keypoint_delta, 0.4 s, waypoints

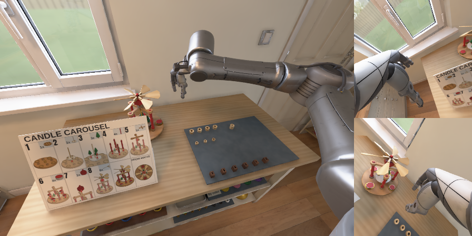R 6 318 542, 0 100 0, -50 0 87, 30, tips 13 18 134, 16 83 135, 7 47 80, -11 44 71. L -539 161 233, 1 100 0, 41 0 -91, 104, tips 9 10 133, 25 -112 135, 6 -113 135, -11 -113 131. Base. Camera 1388, 0 66 75, 100 0 0

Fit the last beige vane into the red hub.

R500500500508500487493500513t498490500i500510500m500500499r500500500 L501500500498500500500500501 B500500500
